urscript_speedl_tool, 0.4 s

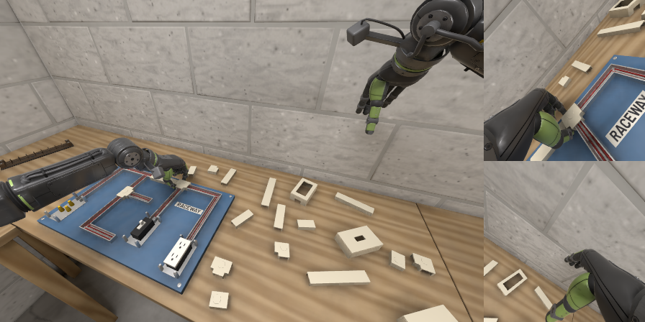R 294 180 413, 0 100 1, 34 0 94, 96, tips 15 -12 123, 21 106 124, 4 106 125, -13 107 122, -28 104 102. L -225 455 485, 0 100 9, -60 7 -79, 14, tips 15 -27 124, 16 -67 125, 6 -45 63, -10 -43 56, -22 -42 51. Base. Camera 492, 0 60 80, 100 0 0

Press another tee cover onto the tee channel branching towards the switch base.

speedl(in_tool([0.000, 0.000, 0.000, 0.00, 0.00, 0.00]), a=5) # right
rq_move(0) # right
set_thumb([0.000, 0.000, 0.000]) # right
set_index([0.000, 0.000, 0.000]) # right
set_middle([0.000, 0.000, 0.000]) # right
set_ring([0.000, 0.000, 0.000]) # right
set_little([0.000, 0.000, 0.000]) # right
speedl(in_tool([-0.001, 0.002, 0.012, 0.01, 0.02, -0.04]), a=5) # left
rq_move(213) # left
set_thumb([-0.003, 0.037, 0.008]) # left
set_index([-0.003, -0.035, 0.008]) # left
set_middle([0.000, 0.000, 0.000]) # left
set_ring([0.000, 0.000, 0.000]) # left
set_little([0.000, 0.000, 0.000]) # left
set_base([0.000, 0.000, 0.000])
